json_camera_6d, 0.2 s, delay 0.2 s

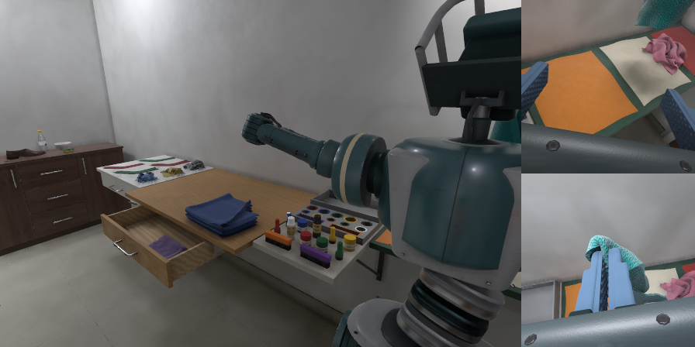R 729 -264 768, 56 34 76, 76 18 -63, 4. L 459 12 965, 92 31 24, 16 28 -95, 110. Base. Camera 1403, -1 -96 -29
{"right": {"position": [0.729, -0.264, 0.768], "rotation": [0.346, -0.925, 0.157, 0.756, 0.176, -0.631], "gripper": 0.004}, "left": {"position": [0.459, 0.012, 0.965], "rotation": [0.366, -0.908, -0.206, 0.157, 0.278, -0.948], "gripper": 0.110}, "base": [0.000, 0.000, 0.000]}

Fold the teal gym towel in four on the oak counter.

{"right": {"position": [0.728, -0.265, 0.768], "rotation": [0.348, -0.925, 0.154, 0.754, 0.178, -0.632], "gripper": 0.000}, "left": {"position": [0.458, 0.012, 0.965], "rotation": [0.364, -0.908, -0.207, 0.157, 0.278, -0.948], "gripper": 0.110}, "base": [-0.083, 0.060, 0.001]}
